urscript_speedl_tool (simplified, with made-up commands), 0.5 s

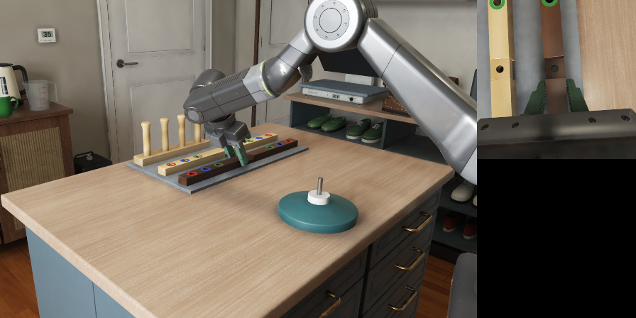R 8 371 1051, 31 88 35, 74 1 -67, 31. Base. Camera 397, 1 33 94, 100 -3 0

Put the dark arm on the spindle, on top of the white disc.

speedl(in_tool([0.016, 0.018, -0.045, -0.01, 0.00, 0.01]), a=5)
rq_move(255)
set_base([0.000, 0.000, 0.000])
